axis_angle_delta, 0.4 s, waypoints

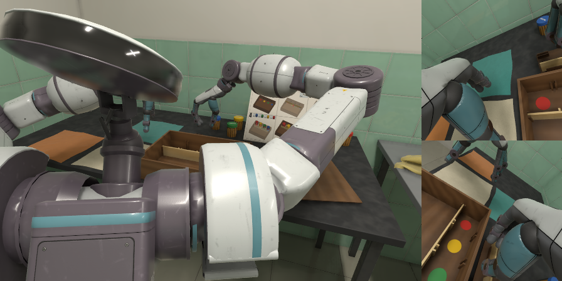R 796 -196 925, 1 0 -100, 44 90 0, 34, tips 21 31 153, 30 85 155, 6 85 155. L 758 39 947, 0 0 -100, -100 0 0, 119, tips 22 14 152, 30 -130 154, 6 -130 154. Base. Camera -237 -115 1334, 90 -9 -43, -9 -100 3

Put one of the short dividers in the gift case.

right position: 3.0 0.4 -0.3; rotation: 0.00 -0.01 -1.00 28.1; gripper: 3.4; thumb: 0.0 0.0 0.0; index: 0.0 0.0 0.0; middle: 0.0 0.0 0.0
left position: 0.0 0.0 0.0
base: 0.0 0.0 0.0
